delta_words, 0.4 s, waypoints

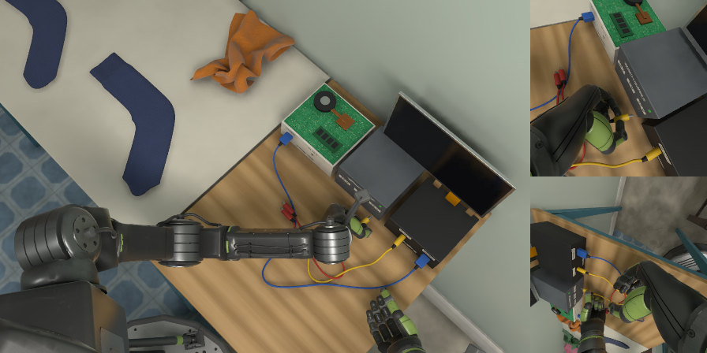R 242 1192 202, -35 15 92, 21 98 -8, 26, tips 15 26 124, 21 67 125, 4 67 126, -12 68 122, -28 70 109. L 214 1262 370, 70 72 2, 51 -48 -71, 1, tips 18 -34 107, 20 -54 109, 6 -45 63, -10 -43 56, -22 -42 51. Base. Camera 1294, 0 93 36, 100 0 0

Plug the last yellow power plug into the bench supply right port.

R right 0 open 1t500500500i500500500m500500500r500500500l500500500 L right 5 down 2 away 5 tipnear 7 ccw 10 tipright 8 close 1t501490494i501512492m500500500r500500500l500500500 B500500500
